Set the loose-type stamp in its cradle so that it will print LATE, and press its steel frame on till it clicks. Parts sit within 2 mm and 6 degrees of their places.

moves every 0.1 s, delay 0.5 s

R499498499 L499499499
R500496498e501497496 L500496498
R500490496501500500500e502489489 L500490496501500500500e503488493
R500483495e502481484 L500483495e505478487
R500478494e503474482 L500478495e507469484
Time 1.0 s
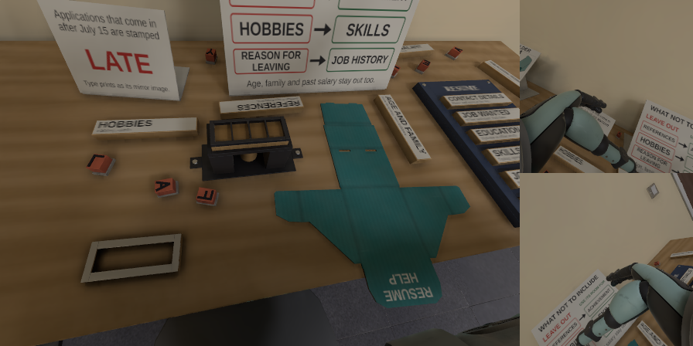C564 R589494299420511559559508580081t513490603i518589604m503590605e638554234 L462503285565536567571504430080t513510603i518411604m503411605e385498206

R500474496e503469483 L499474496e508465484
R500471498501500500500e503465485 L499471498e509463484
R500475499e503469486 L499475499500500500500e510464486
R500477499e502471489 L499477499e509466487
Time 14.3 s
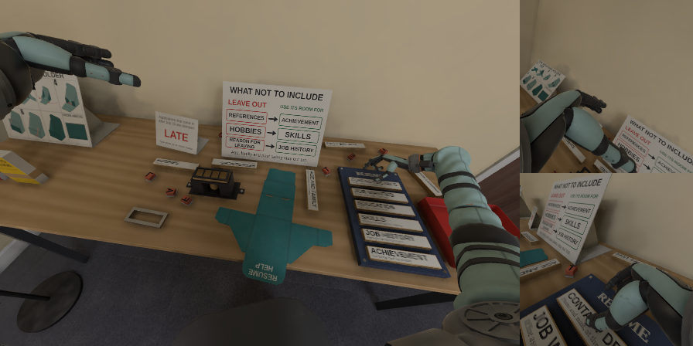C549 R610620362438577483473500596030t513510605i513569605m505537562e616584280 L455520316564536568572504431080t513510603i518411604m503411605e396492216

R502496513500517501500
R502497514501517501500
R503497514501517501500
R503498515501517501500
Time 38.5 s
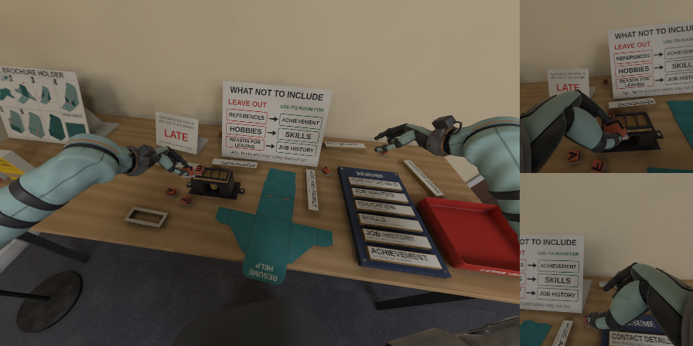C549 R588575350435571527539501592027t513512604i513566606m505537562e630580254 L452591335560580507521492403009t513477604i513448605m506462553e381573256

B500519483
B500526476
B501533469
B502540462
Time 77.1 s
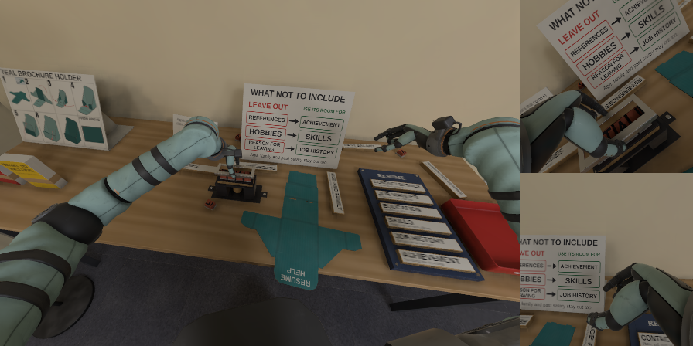C549 R588575350435571527539501592027t513512604i513566606m505537562e629580254 L484605349520597485489487401029t513489604i513431605m505463554e417578285

L499500498
L499499496
L499500495502500500500
L499500496503500499500
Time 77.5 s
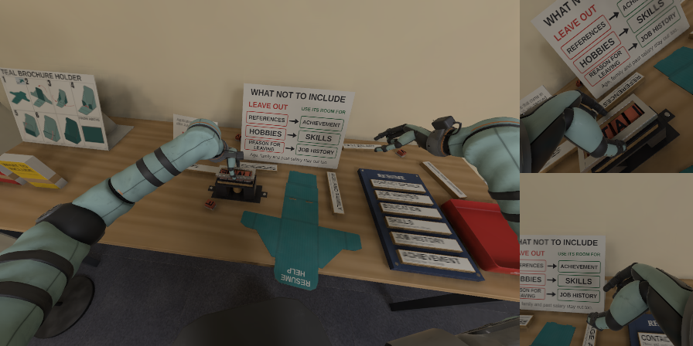C549 R588575350435571527539501592027t513512604i513566606m505537562e629580254 L485608349519597484489486402029t513489604i513431605m505463554e418578286

L499501497503500499500
L499502499503500500500
L499504500502500500500
L500505500502500500500
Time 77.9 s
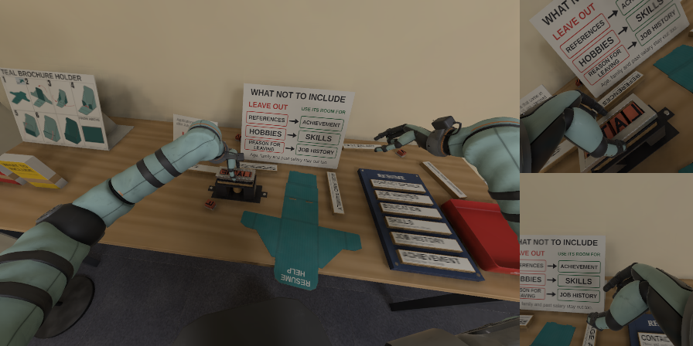C549 R588575350435571527539501592027t513512604i513566606m505537562e629580254 L485608348518597485489487401029t513489604i513431605m505463554e417579285

L499499499500500500500
L499498499
hold
hold
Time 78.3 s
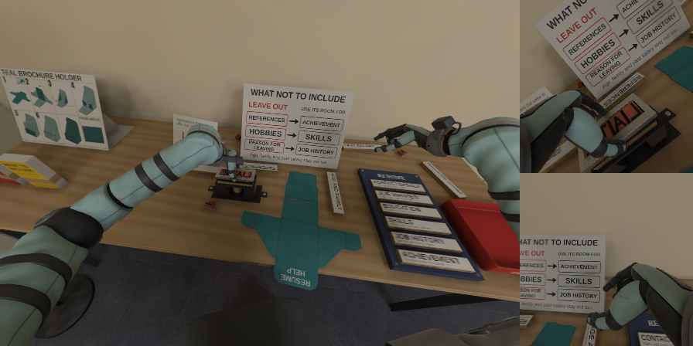C549 R588575350435571527539501592027t513512604i513566606m505537562e629580255 L484609348519598489489491401029t513489604i513431605m505463554e416580285

hold
hold
hold
L499496499
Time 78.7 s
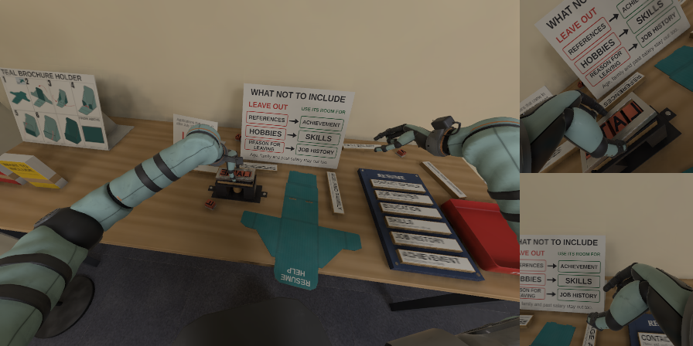C549 R588575350435571527539501592027t513512604i513566606m505537562e629580254 L484609348519597488489490401029t513489604i513431605m505463554e416580284

L499493499
L500492499
L500493499
L499495499
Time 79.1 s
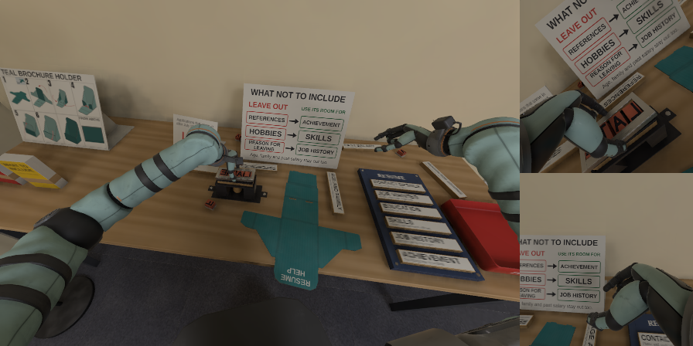C549 R588575350435571527539501592027t513512604i513566606m505537562e629580254 L484609348519598488489490401029t513489604i513431605m505463554e416580284

hold
hold
hold
L499498499497500500500
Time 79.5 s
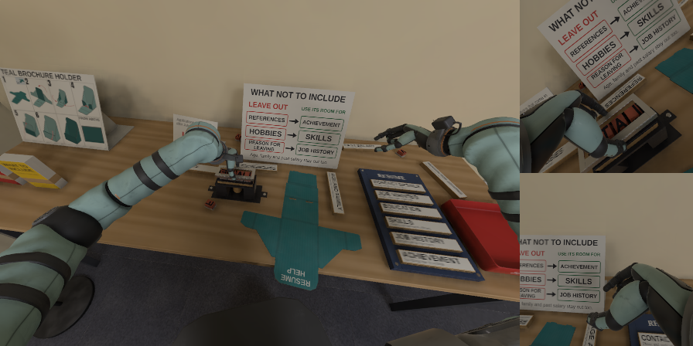C549 R588575350435571527539501592027t513512604i513566606m505537562e629580254 L485606348519598488489490401029t513489604i513431605m505463554e416578285

L499498499491501500500
L498499499490502500500t500477496m500499499
L499500499
L499500498499500500500
L498499496
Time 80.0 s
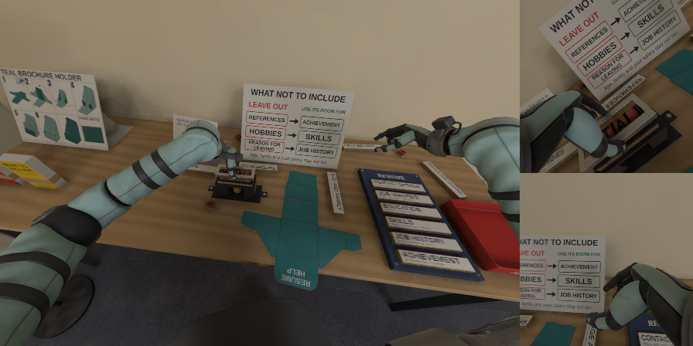C549 R588575350435571527539501592027t513512604i513566606m505537562e629580254 L484606348519597488489490401029t513489604i513431605m505463554e416578285

L498499495501500500500
L499499496503500499500
L499500498503500499500
L499501499503500500500
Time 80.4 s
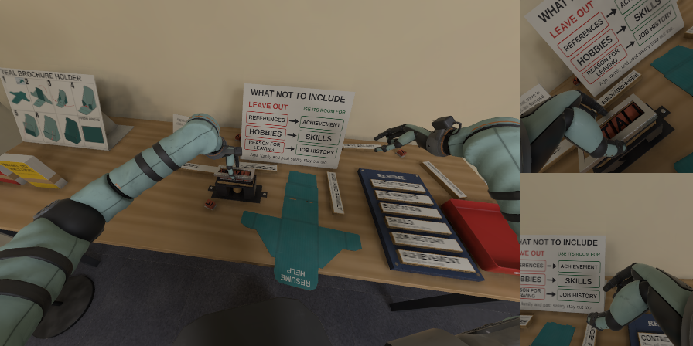C549 R588575350435571527539501592027t513512604i513566606m505537562e629580254 L484606348519596478487480403030t512489604i513431605m505462553e418576286

L500502499
L500503500502500499500t503477495
L500504500502500499500
L499504498502500500500
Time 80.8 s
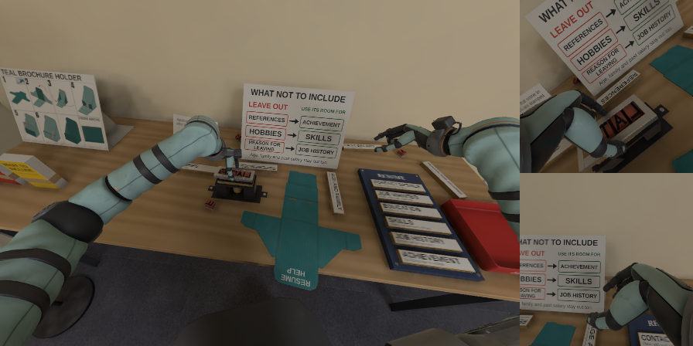C549 R588575350435571527539501592027t513512604i513566606m505537562e629580254 L484607347519596480487482402030t512489605i513431605m505462553e416577285

L499505497503500500500
L500506498503500500500
L500498499498500500500
L499497499497500500500
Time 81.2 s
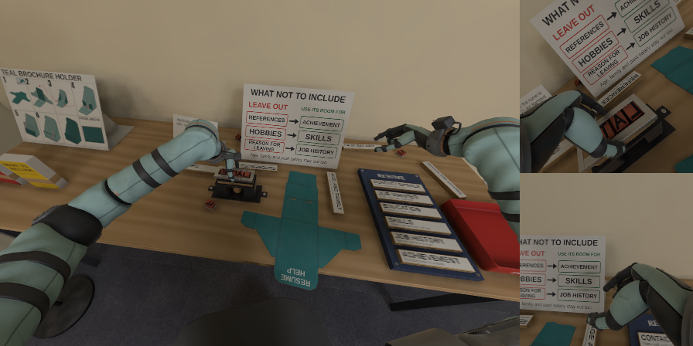C549 R588575350435571527539501592027t513512604i513566606m505537562e629580255 L484607348520597484487486402030t512490605i513432605m505462553e416579285

hold
hold
hold
hold
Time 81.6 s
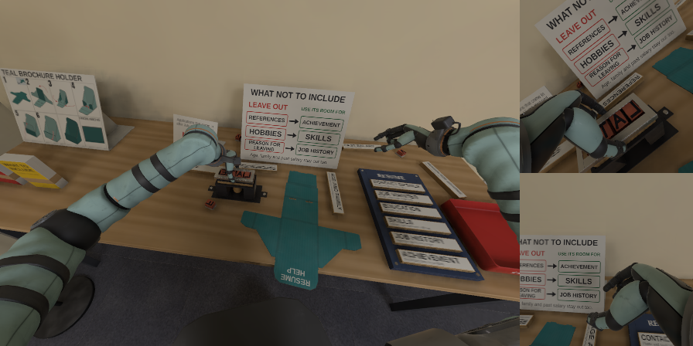C549 R588575351435571527539501592027t513512604i513566606m505537562e629580255 L484608347520597488487490401030t513490604i513432605m505462553e415579284

L500495499
L500492499
L499490499
L499490498
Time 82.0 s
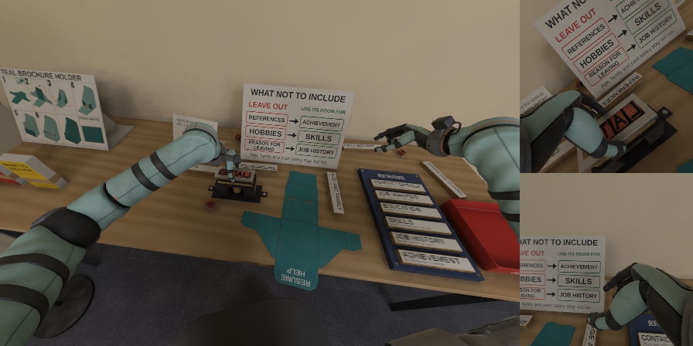C549 R588575350435571527539501592027t513512604i513566606m505537562e629580254 L484608347520597486487488402030t513490604i513432605m505462553e415579284

hold
L499497499
hold
hold
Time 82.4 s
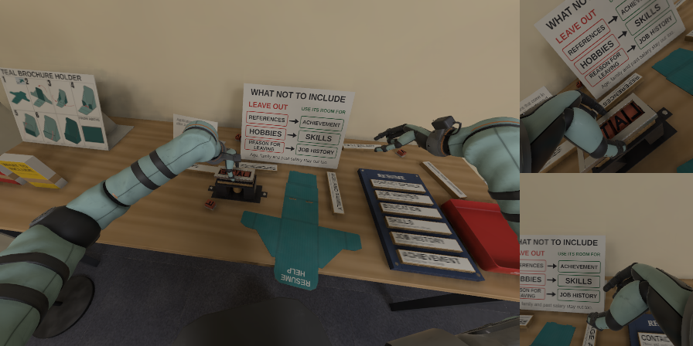C549 R588575350435571527539501592027t513512604i513566606m505537562e629580254 L484606347520597486487488402030t513489604i513431605m505462553e415578285

hold
L500500500501500501500
L500502501
L500503501501499501500
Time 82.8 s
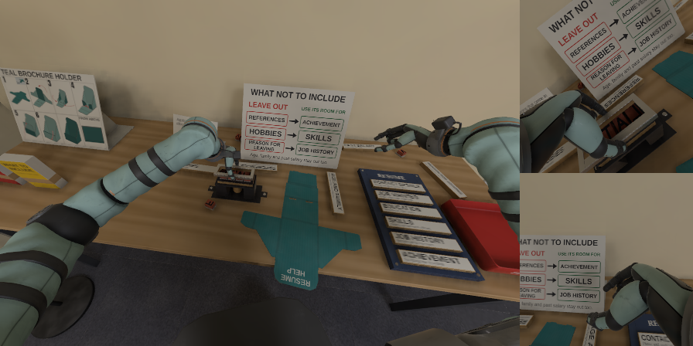C549 R588575350435571527539501592027t513512604i513566606m505537562e629580254 L484604347520597485487488402030t513489604i513431605m505462553e415577285

L501504501501499502500
L501504501501499502500
L500502500
L499501500
L499501499
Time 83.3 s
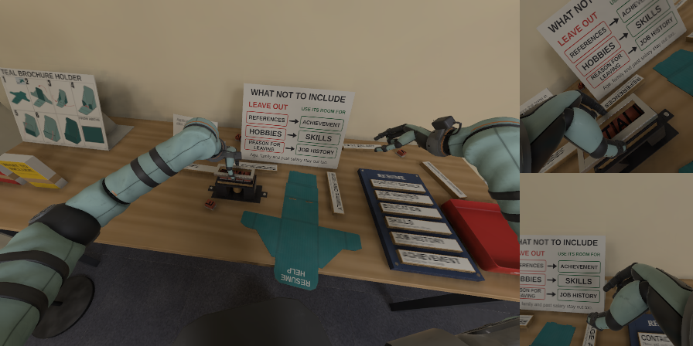C549 R588575350435571527539501592027t513512604i513566606m505537562e629580254 L484605348519597487488489401030t513489604i513431605m505462553e416578285

L499501499
L499500498
L499499496
L499499495501500500500
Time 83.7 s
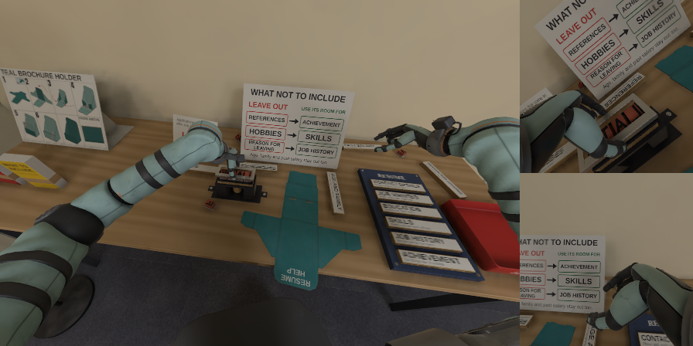C549 R588575350435571527539501592027t513512604i513566606m505537562e629580254 L484607349517598487489489401030t513489604i513431605m505462553e417578285

L499500496502500500500
L499500497503500500500
L500500499503500500500
L500501500503500499500
